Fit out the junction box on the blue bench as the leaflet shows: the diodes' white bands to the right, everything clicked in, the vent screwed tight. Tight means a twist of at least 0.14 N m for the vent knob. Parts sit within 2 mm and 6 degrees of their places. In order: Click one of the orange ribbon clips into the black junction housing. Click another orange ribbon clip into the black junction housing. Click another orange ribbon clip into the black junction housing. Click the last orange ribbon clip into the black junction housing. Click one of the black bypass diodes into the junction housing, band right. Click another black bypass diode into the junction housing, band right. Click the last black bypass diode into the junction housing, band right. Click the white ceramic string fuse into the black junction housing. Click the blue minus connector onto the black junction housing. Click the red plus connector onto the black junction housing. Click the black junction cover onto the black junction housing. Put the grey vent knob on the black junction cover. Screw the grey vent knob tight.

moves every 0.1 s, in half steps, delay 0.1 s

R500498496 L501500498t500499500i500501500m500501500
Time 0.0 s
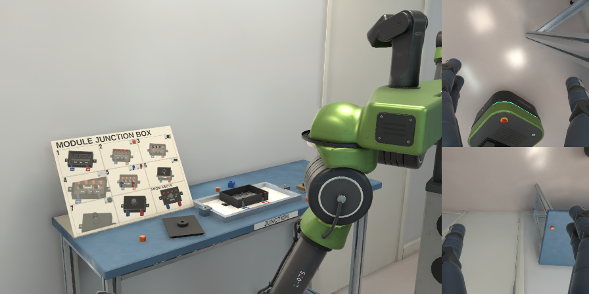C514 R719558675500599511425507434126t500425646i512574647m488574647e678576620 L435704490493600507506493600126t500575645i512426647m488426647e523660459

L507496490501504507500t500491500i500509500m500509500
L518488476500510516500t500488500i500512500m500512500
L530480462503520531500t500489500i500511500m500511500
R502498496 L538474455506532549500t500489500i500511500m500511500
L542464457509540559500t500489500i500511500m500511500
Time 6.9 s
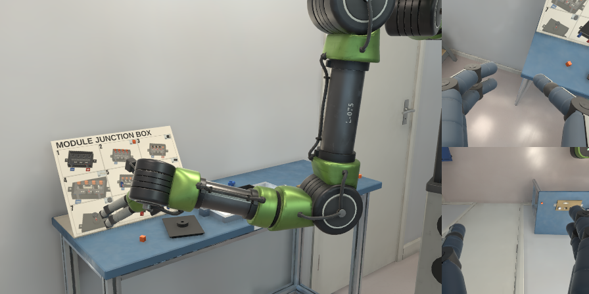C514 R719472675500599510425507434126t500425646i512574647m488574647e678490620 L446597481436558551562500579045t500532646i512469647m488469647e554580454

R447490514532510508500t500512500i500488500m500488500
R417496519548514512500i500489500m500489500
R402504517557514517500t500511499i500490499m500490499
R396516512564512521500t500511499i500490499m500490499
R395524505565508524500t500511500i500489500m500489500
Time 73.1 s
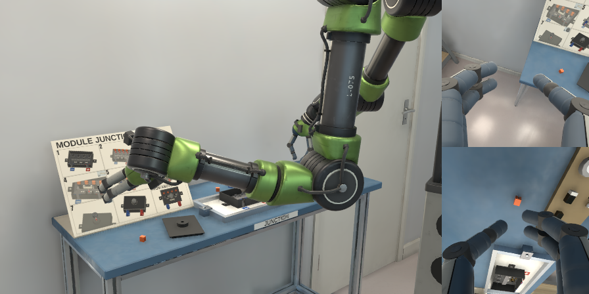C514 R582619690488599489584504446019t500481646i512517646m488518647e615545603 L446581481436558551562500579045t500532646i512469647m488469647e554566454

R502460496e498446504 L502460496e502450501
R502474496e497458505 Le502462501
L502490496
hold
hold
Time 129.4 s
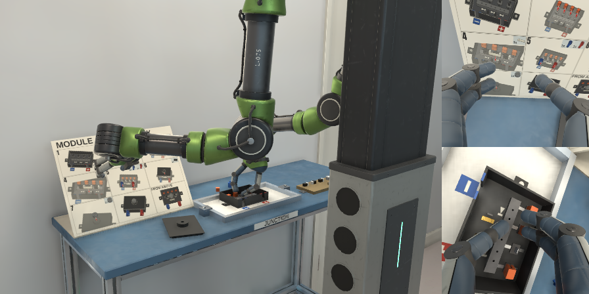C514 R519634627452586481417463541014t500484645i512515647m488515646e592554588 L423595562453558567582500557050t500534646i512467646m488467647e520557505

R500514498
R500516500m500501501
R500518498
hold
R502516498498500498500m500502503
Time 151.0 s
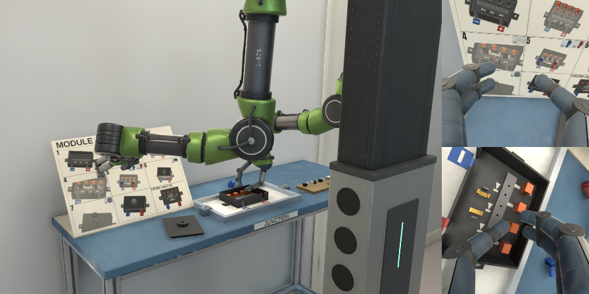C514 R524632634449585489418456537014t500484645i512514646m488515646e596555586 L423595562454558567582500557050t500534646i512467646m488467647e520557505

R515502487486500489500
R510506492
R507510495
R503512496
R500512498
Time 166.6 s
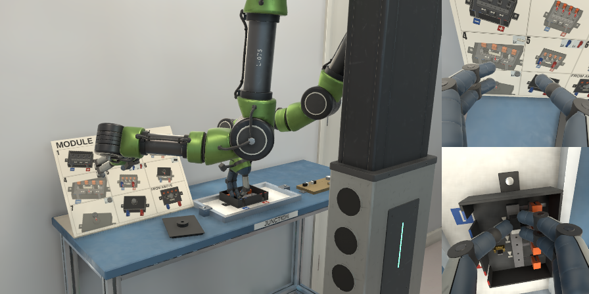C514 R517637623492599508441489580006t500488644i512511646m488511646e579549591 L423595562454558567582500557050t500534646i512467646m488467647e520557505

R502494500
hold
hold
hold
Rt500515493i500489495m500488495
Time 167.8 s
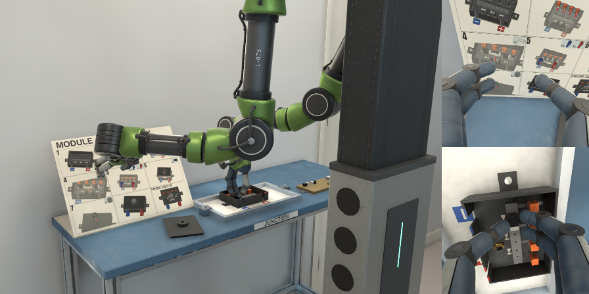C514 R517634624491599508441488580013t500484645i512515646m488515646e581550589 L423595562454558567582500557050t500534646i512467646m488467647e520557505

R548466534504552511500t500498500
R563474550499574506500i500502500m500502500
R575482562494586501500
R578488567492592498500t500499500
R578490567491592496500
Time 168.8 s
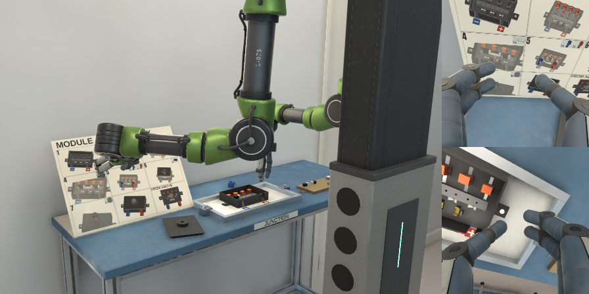C514 R543626646502600509544492590020t500481645i512518646m488518646e599555588 L423595562454558567582500557050t500534646i512467646m488467647e520557505

R578500565498592500500
R580500566500592500500
R580502568500592500500
R580502568500592500500
R578504565500592502500
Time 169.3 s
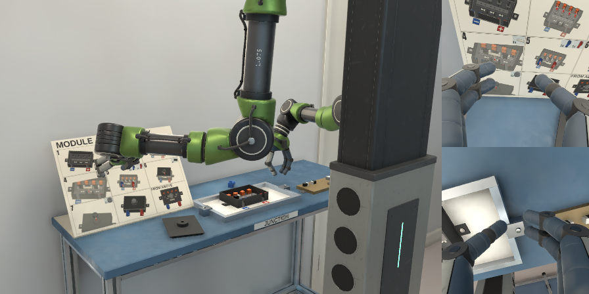C514 R560626661506600503591493541020t500481645i512518646m488518646e604555587 L423595562454558567582500557050t500534646i512467646m488467647e520557505

R578506565502592500500
R578508565502592500500
R578508565502590500500
R578510565502590500500
R575512562502586500500
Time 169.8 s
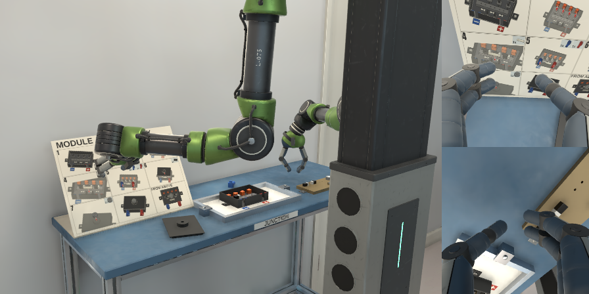C514 R576628676505600498596494473020t500481645i512518646m488518646e607555589 L423595562454558567582500557050t500534646i512467646m488467647e520557505

R566512556502578500500
R555514548502566498500
R544514536502552498500
R532512525502538498500
R520506514502522498500
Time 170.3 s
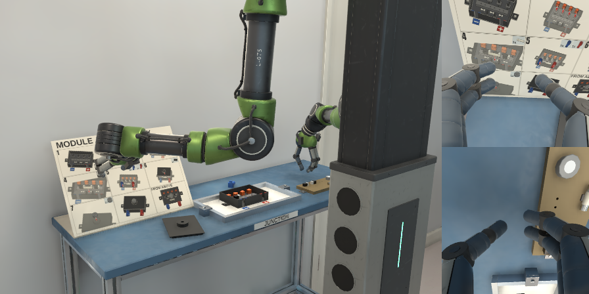C514 R590631687503600495567495426020t500481645i512518646m488518646e609554593 L423595562454558567582500557050t500534646i512467646m488467647e520557505

hold
hold
R500498498500500500500
hold
B499500500
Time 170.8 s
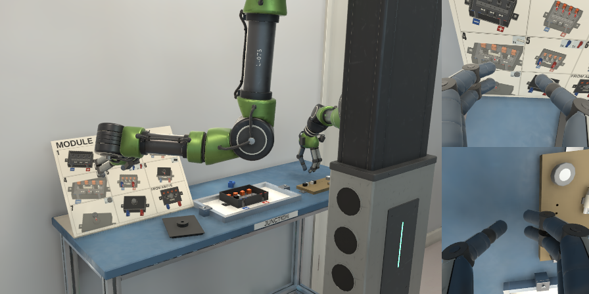C514 R592632689503600496560495420020t500481645i512518646m488518646e609554594 L423595562454558567582500557050t500534646i512467646m488467647e520557505

B491504500
B478511500
B465518499
B459520499
B462518499
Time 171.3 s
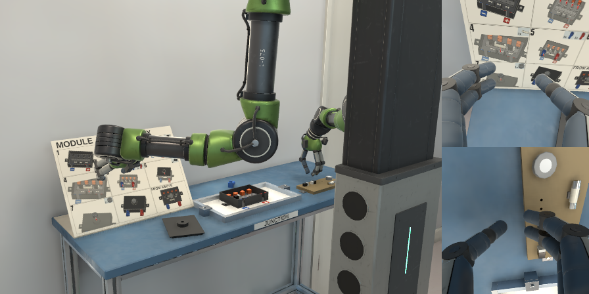C514 R594632680503600495559494420020t500481645i512518646m488518646e611554585 L425595553454558567582500557050t500534646i512467646m488467647e522557496

B475512500
R498506510
hold
hold
hold
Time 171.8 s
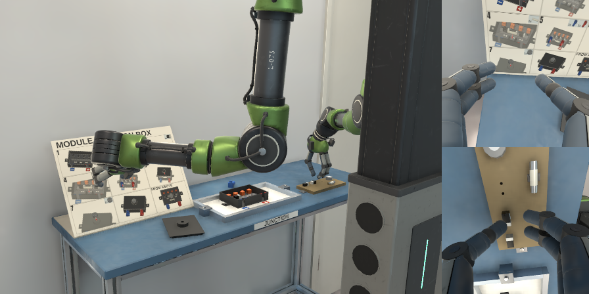C514 R596632669503600496559495420020t500481645i512518646m488518646e613554574 L427595542454558567582500557050t500534646i512467646m488467647e524557484

hold
hold
hold
hold
hold
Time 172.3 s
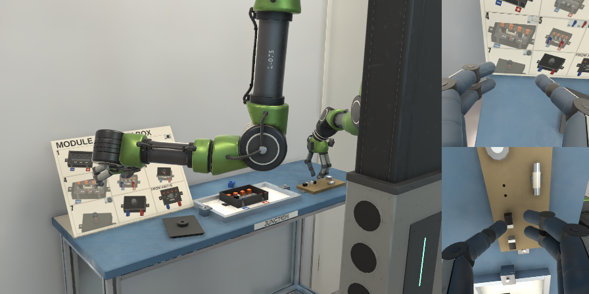C514 R597631668503600496559495420020t500481645i512518646m488518646e613554574 L428595541454557567582500557050t500534646i512467646m488467647e524557485

hold
hold
hold
R493504494
R485512495502498500500
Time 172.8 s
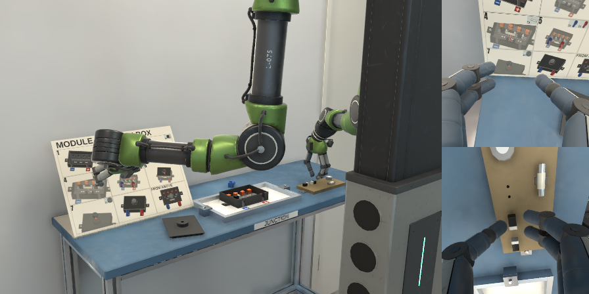C514 R596632670503600495559495420020t500481645i512518646m488518646e613554574 L427595543454558567582500557050t500534646i512467646m488467647e524557485

R484516497
R490516500
R498516502
R500516500
R502514500
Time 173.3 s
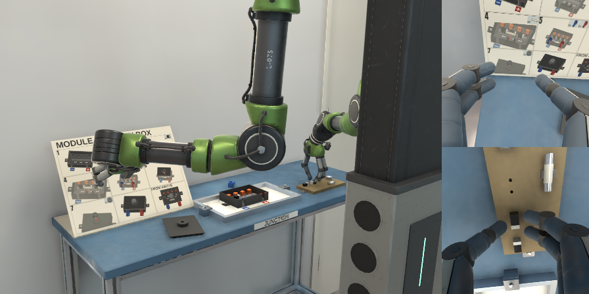C514 R594636669503600496560495420020t500481645i512518646m488518646e612554575 L427595543454558567582500557050t500534646i512467646m488467647e524557485

R502510498500500500500
R502506498
hold
hold
hold
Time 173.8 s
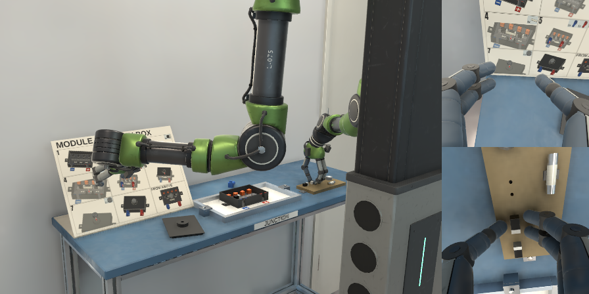C514 R594638669503600496560495420020t500481645i512518646m488518646e612554576 L427595542454558567582500557050t500534646i512467646m488467647e524557485

hold
hold
R501498496
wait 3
R500500498
R500502498
R500502498
hold
Rt500499501
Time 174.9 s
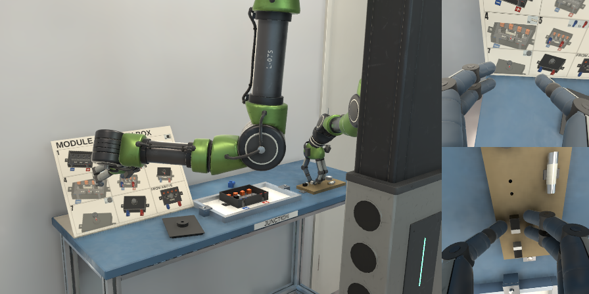C514 R594638669503600496560495420020t500481645i512518646m488518646e612554576 L427595542454558567582500557050t500534646i512467646m488467647e524557485

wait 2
R501502496t500504500i500496500m500495500
hold
R501500494t500505500i500496500m500495500
Rt500504500i500495500m500495500
R501500496t500504500m500495500
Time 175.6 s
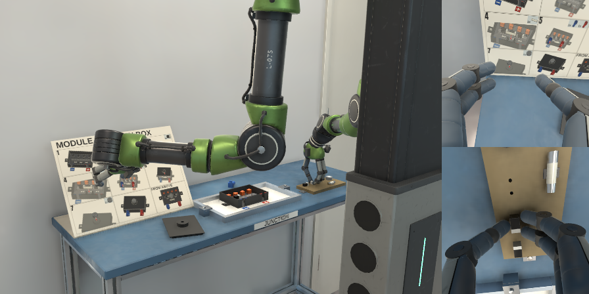C514 R594638669503600496560495420011t500485645i512514646m488513647e612554576 L427595543454558567582500557050t500534646i512467646m488467647e524557485

Rt500499500i500495500m500498500
Rt500504499i500498499m500497499
Rt500512495i500492496m500491496
Rt500519491i500487494m500485493
Rt500520489i500485493m500484492
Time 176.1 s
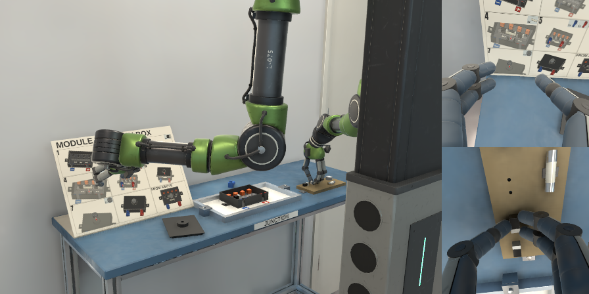C514 R594638669503600496560495420007t500487645i512512646m488511647e612554576 L427595542454558567582500557050t500534646i512467646m488467647e524557485

R500496498
R502490498t500518491m500484493
R502484498
R502480498
R500472498
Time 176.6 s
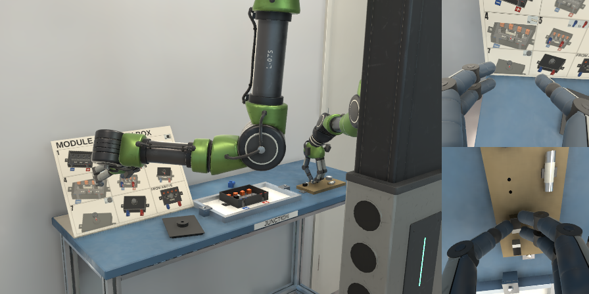C514 R594636669503600496560495420006t500489644i512512646m488512646e612554575 L427595543454558567582500557050t500534646i512467646m488467647e524557485

R500466498
R500472498
hold
hold
hold
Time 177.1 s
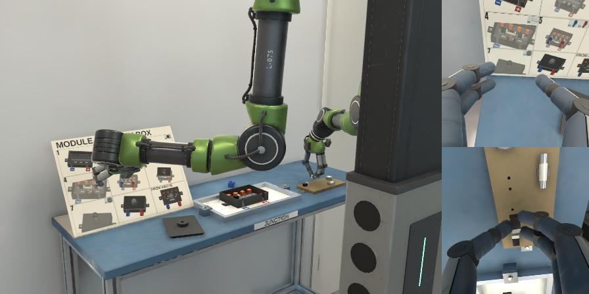C514 R594632669503600496560495420006t500489644i512512646m488512646e612554573 L427595542454558567582500557050t500534646i512467646m488467647e524557485

R486488491500480500500
R471478482500458500500
R451472472498432498500
R438474463498416498500t500517492i500485493m500483492
R427476459498406498500
R423480456498404498500
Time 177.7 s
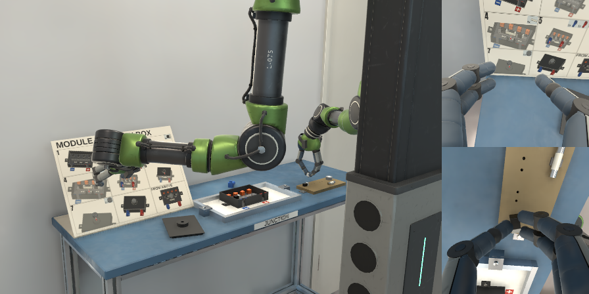C514 R587628665506600497583494444006t500489644i512512646m488512646e611554573 L427595543454558567582500557050t500534646i512467646m488467647e524557485

R422482453498402498500
R422486453498402498500
R422488451498402498500
R422490453499402496500
R422492453499402496500
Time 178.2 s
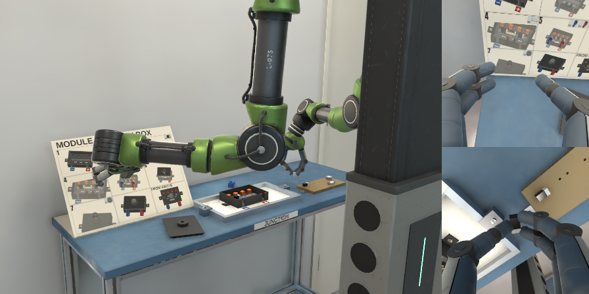C514 R570625655509600502599491514006t500488644i512511646m488511646e607554575 L427595543454558567582500557050t500534646i512467646m488467647e524557485

R422494451501402496500
R422496451500402498500
R422498451500402498500
R422500453500402498500
R422500453502402498500
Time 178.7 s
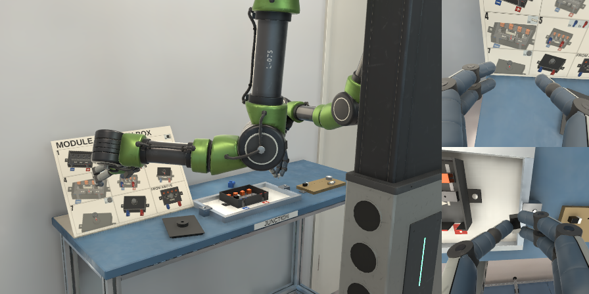C514 R553624645508599510563488576006t500488644i512511646m488511646e600552578 L427595543454558567582500557050t500534646i512467646m488467647e524557485

R424502454502402498500
R424504452502402500500
R426508452502404500500
R428510455502406500500
R437514461502416500500
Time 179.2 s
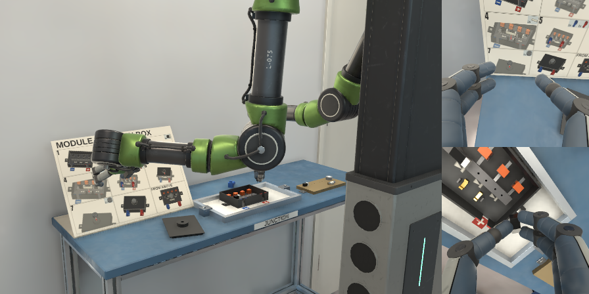C514 R536625636499599515496485599006t500488644i512511646m488511646e590549580 L427595542454558567582500557050t500534646i512467646m488467647e524557485

R446514466502426500500
R459514473502442500500
R469512479502456500500
hold
R495502495500490502500
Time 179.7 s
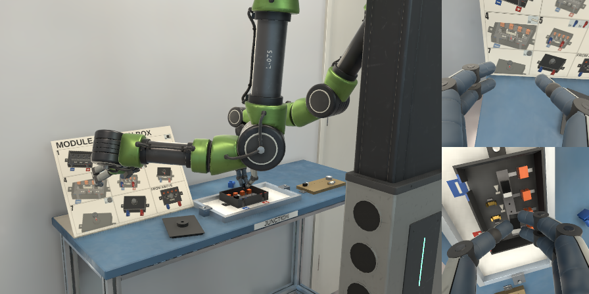C514 R524628629492599514447484583006t500488644i512511646m488511646e581546580 L427595542454558567582500557050t500534646i512467646m488467647e524557485

hold
hold
R502498500500500500500t500516493i500484493m500482491
hold
hold
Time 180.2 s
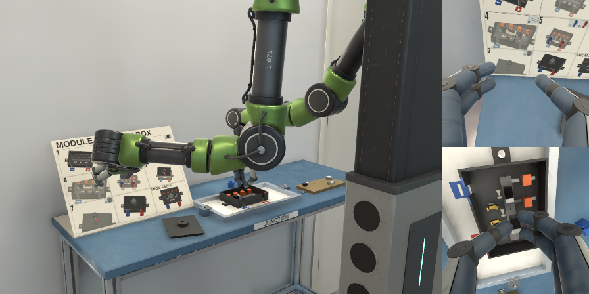C514 R523628628490599513443484581006t500488644i512511646m488511646e581546580 L427595542454558567582500557050t500534646i512467646m488467647e524557485

hold
hold
R502516498497500495500
R504532499495498493500
R504534499495498493500
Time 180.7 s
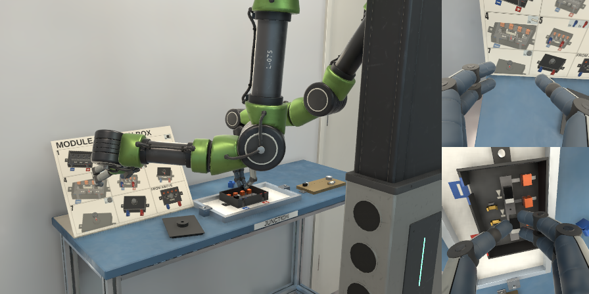C514 R523630628492599512443485581006t500488644i512511646m488511646e580545581 L427595542454558567582500557050t500534646i512467646m488467647e524557485

R502526500
R502514500
R502510498
R502506498
R502506498
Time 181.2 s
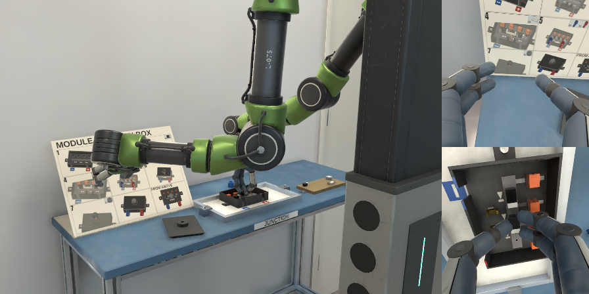C514 R523635628494599511442488580006t500488644i512511646m488511646e576542584 L427595542454558567582500557050t500534646i512467646m488467647e524557485

R502506498
R502508498
hold
hold
hold
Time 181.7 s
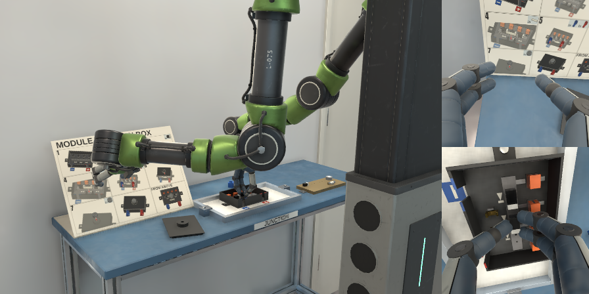C514 R523636628494599511442488580006t500488644i512511646m488511646e575541585 L427595542454558567582500557050t500534646i512467646m488467647e524557485

hold
R502506498
R502510498
R502514498
R502516498
R504518499
R504518499
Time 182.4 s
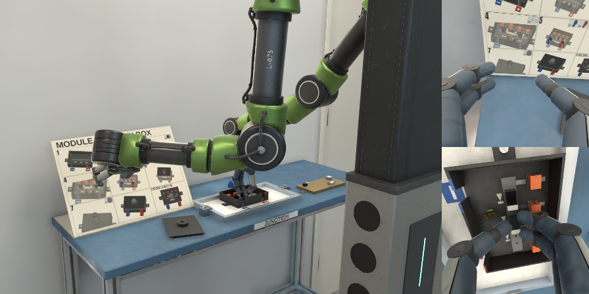C514 R523637628494599511442488580006t500488644i512511646m488511646e574540586 L427595542454558567582500557050t500534646i512467646m488467647e524557485

R502516500
R502514498
Rt500519491i500486495m500485494
hold
hold
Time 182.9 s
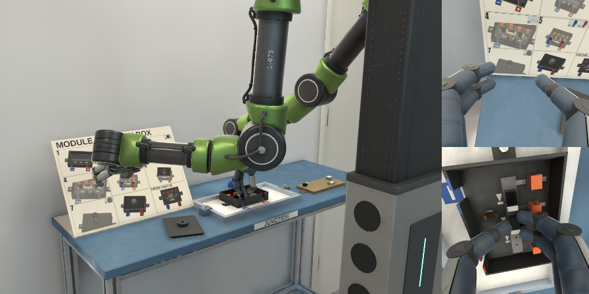C514 R523637628494599511442488580006t500488644i512510645m488511646e573539586 L427595542454558567582500557050t500534646i512467646m488467647e524557485

R502508498
R504502499
R502498498
R502496498
R502496498
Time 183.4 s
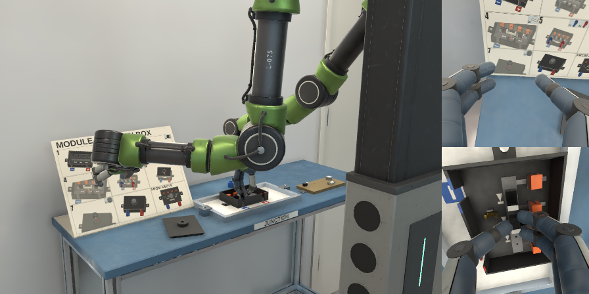C514 R523637628494599511442488580006t500488644i512511646m488511646e574540586 L427595542454558567582500557050t500534646i512467646m488467647e524557485

hold
R502496498
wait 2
R502498498t500514494i500488495m500488495
R502500498t500505498i500496498m500496498
R502498498t500499500i500501500m500501500
R502496498t500498500i500502500m500502500
R502488498502500502500t500497500i500503500m500503500
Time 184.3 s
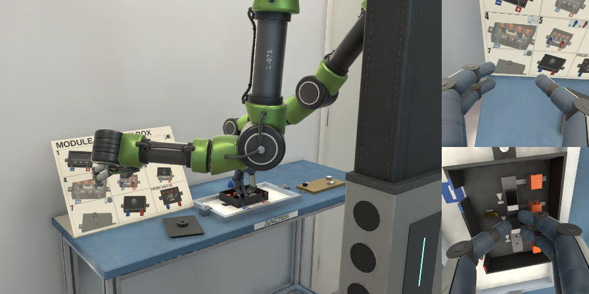C514 R523637628494599511442488580008t500487644i512512646m488512646e575541585 L427595542454558567582500557050t500534646i512467646m488467647e524557485

R504478499504500503500t500497500i500504500m500504500
R510466502507500507500m500503500
R521456506510500512500i500504500m500503500
R552458523513500515500t500498501
R587462542515500515500m500502500
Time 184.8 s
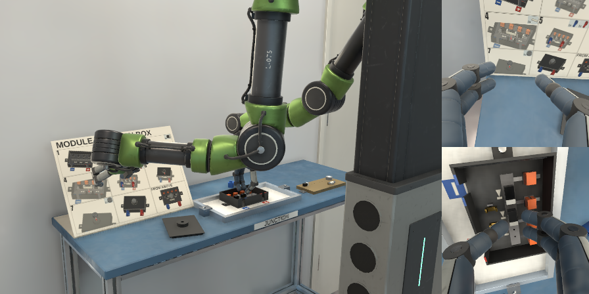C514 R524632629490599514442483580016t500483644i512517646m488517647e581545580 L427595542454558567582500557050t500534646i512467646m488467647e524557485

R618474561514500509500t500498501
R637482571512500502500
R642492576507500497500
R643498578504500493500
R643504578500500490500
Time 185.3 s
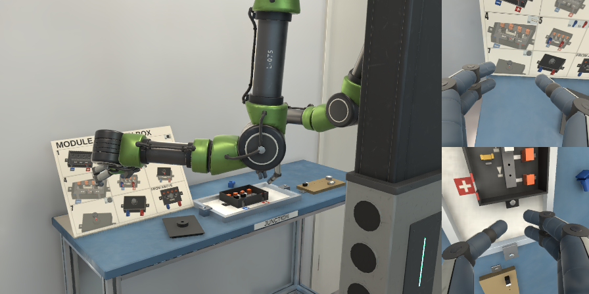C514 R547626641484596523443472578020t500481646i512518646m488518647e597552574 L427595542454558567582500557050t500534646i512467646m488467647e524557485

R642508576498500489500
R631514569490500488500
R614518562482500486500
R586518550476500487500
R562516537476500489500
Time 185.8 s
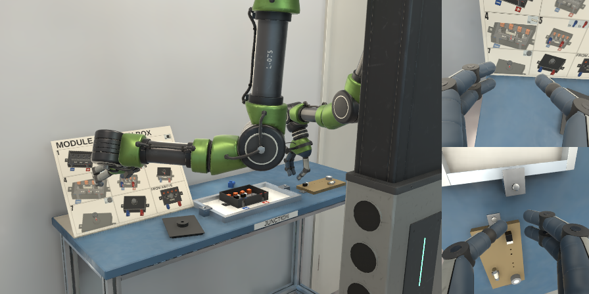C514 R576628657491598518441480578020t500481646i512518646m488519647e602550583 L427595542454558567582500557050t500534646i512467646m488467647e524557485

R538512522481500492500
R524510513487500493500
R513504505
hold
hold
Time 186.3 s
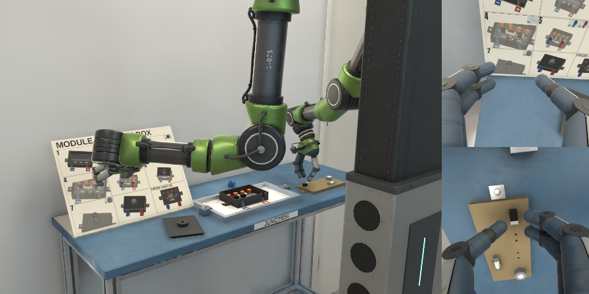C514 R585631663497600505440494580020t500481646i512518646m488519647e600544597 L427595543454558567582500557050t500534646i512467646m488467647e524557485

hold
R500500498
R500502498
R500514498
R498526498500498500500
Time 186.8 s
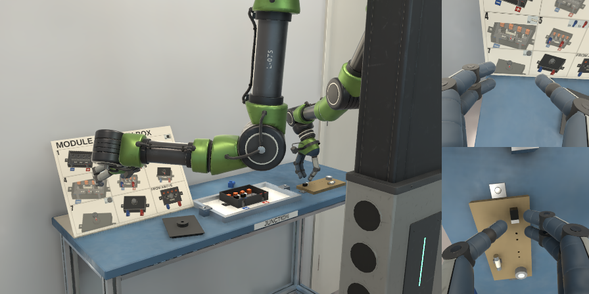C514 R585632662497600504440495580020t500481646i512518646m488519647e600543597 L427595543454558567582500557050t500534646i512467646m488467647e524557485

R498528498
R500522498
R502516498
R502512498
hold
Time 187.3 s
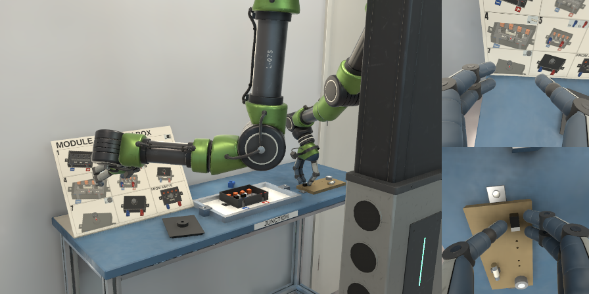C514 R585637662497600504440495580020t500481646i512518646m488519647e599541600 L427595543454558567582500557050t500534646i512467646m488467647e524557485

R500502498
Rt500499500
hold
hold
Rt500505500i500496500m500495500
hold
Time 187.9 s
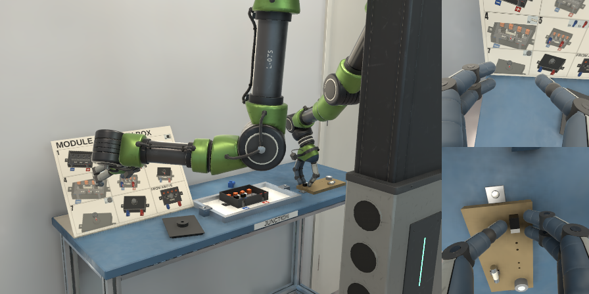C514 R585638663497600504440495580020t500481645i512518646m488518647e599541601 L427595543454558567582500557050t500534646i512467646m488467647e524557485

Ri500496500m500495500
Rt500505500i500495500m500495500
Rt500505500m500495500
Rt500499500i500495500m500498500
Rt500504498i500497499m500496498
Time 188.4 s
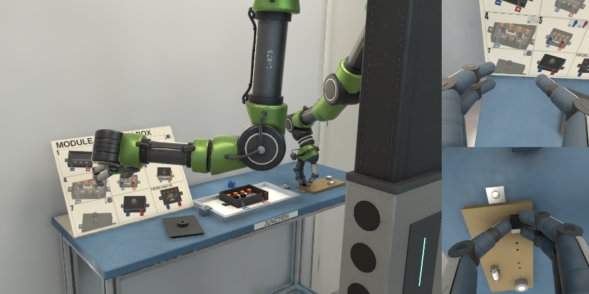C514 R585638662497600504440495580009t500487646i512513647m488512647e599541601 L427595542454558567582500557050t500534646i512467646m488467647e524557485

R502500498t500512494i500491496m500490495
Rt500520490i500487493m500485493
Rt500521489i500486493m500485493
Rt500520490
Rt500519491
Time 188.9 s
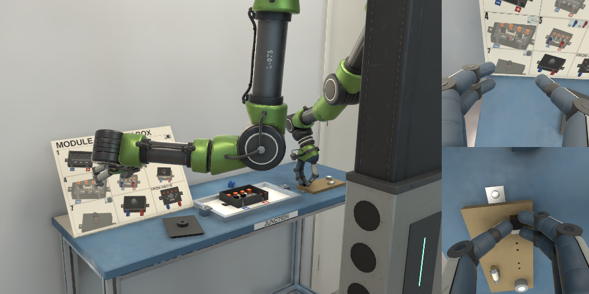C514 R585638663497600504440495580006t500488644i512512646m488511646e599541601 L427595543454558567582500557050t500534646i512467646m488467647e524557485

Ri500485493
R500500498
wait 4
R502496498
R502492498
R502488498
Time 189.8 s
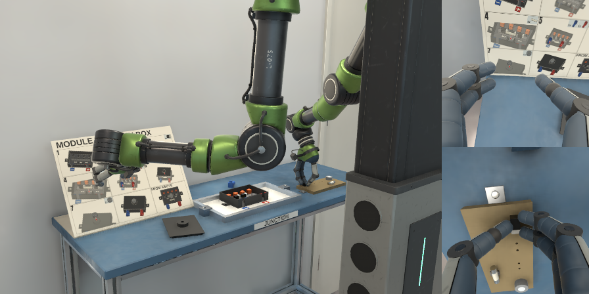C514 R585638663497600504440495580006t500488644i512512646m488511646e599541601 L427595543454558567582500557050t500534646i512467646m488467647e524557485

R500482498
R500476498
R500468498
R500470498
R501480496
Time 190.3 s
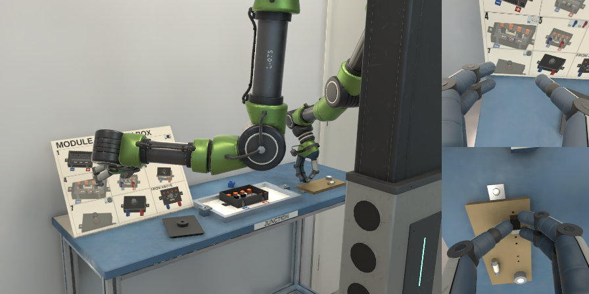C514 R585633663497600504440495580006t500488644i512512646m488511646e600542599 L427595543454558567582500557050t500534646i512467646m488467647e524557485

hold
hold
hold
R495492497506500501500
R487486491511500504500
R475480481521500508500
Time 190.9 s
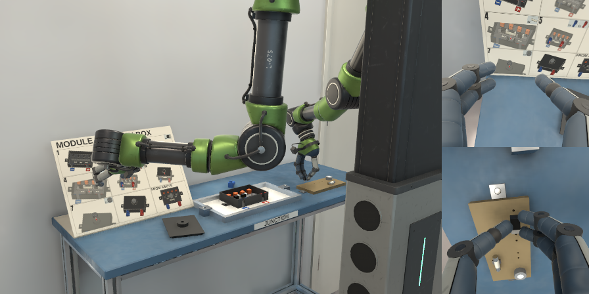C514 R585631663497600505440494580006t500488644i512512646m488511646e600544597 L427595543454558567582500557050t500534646i512467646m488467647e524557485

R463476472526498511500
R435470456526498513500
R409468445522498515500t500518492
R386472436515498515500
R375480432509498516500
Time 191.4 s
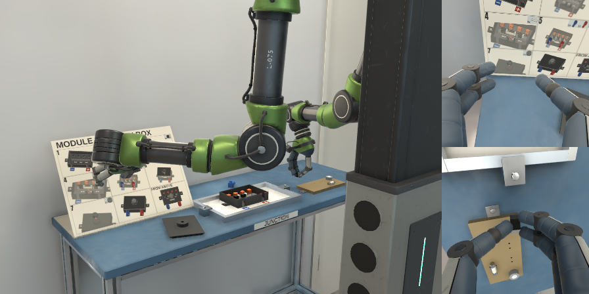C514 R574626656489597521440477577006t500488644i512512646m488511646e602552580 L427595542454558567582500557050t500534646i512467646m488467647e524557485

R372490429503498515500
R372496429500496512500
R376504430496498509500
R381512435493498505500
R403516447486498497500
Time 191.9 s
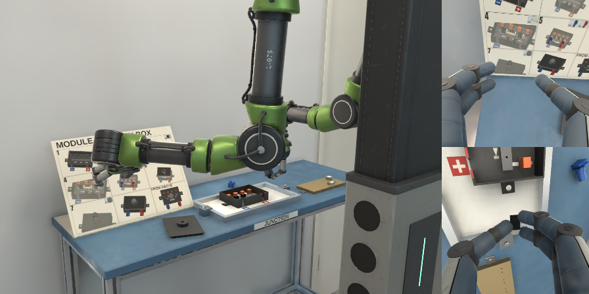C514 R546624642480595524441469575006t500488644i512512646m488511646e598553572 L427595543454558567582500557050t500534646i512467646m488467647e524557485

R426516462484498491500
R452514476484498489500
R471514484489500492500
R486508489
R495502495498500500500
